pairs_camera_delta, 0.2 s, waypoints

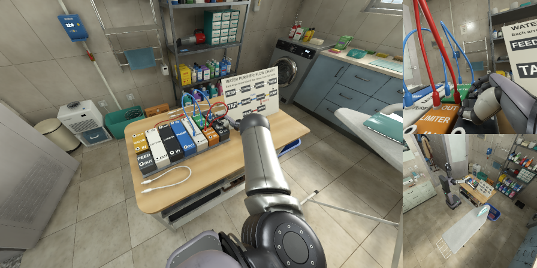R 75 -59 759, -91 34 25, -25 -90 35, 10, tips 14 24 90, 14 55 92, 5 37 62, -8 34 56. Base. Head -28 48. Camera 1373, 0 -67 -74

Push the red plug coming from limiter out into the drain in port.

position x=-23 y=+6 z=+0 rotation rx=-0.6 ry=+0.2 rz=-0.2 thumb thumb_x=+0 thumb_y=+0 thumb_z=+0 index index_x=+1 index_y=+0 index_z=-1 middle middle_x=+0 middle_y=+0 middle_z=+0 ring ring_x=+0 ring_y=+0 ring_z=+0 | base forward=+0 left=+0 turn_left=+0.0 | head pan=+0.1 tilt=+0.0
